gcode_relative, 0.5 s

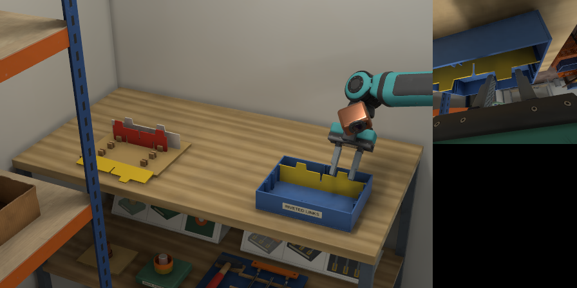R 627 -100 73, 5 64 -76, -100 5 -2, 38. Camera 313 1312 944, 37 -79 -48, -91 -42 -2

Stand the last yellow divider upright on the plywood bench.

G91 G1 X8.4 Y1.8 Z27.6
